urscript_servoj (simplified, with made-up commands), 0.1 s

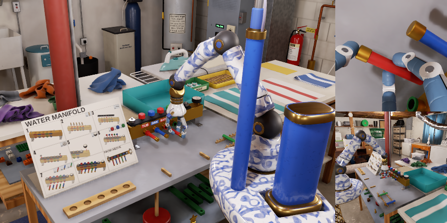R joints -29 33 2 104 -1 43 8, 454 234 74, -1 0 -100, 91 41 -1, 38, tips 0 -54 147, 13 3 149, -13 3 149. Torso joints 579. Base. Camera -983 645 856, 88 -23 -41, -24 -97 2
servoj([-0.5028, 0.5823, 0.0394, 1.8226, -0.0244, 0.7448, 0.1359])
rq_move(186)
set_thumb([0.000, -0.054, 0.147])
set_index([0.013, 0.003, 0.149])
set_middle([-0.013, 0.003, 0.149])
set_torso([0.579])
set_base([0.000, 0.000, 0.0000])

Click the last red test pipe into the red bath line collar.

servoj([-0.5038, 0.5894, 0.0414, 1.8151, -0.0228, 0.7418, 0.1358])
rq_move(212)
set_thumb([0.000, -0.053, 0.147])
set_index([-0.003, 0.001, 0.142])
set_middle([0.003, 0.000, 0.142])
